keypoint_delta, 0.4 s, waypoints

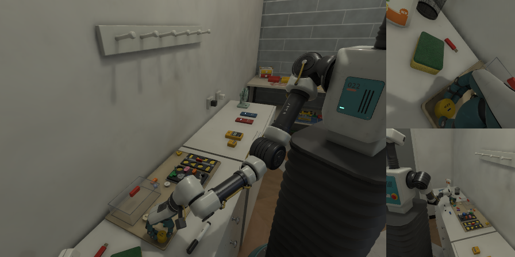R -129 635 449, 0 100 0, -100 0 4, 28, tips 15 24 125, 24 68 125, 6 68 125, -9 40 64, -21 39 58. Base. Camera 1487, -1 45 89, 100 3 0

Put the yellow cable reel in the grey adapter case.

R502481524484501502516501500t502515496i499491498m500493497r500500496l500500496 B500500500
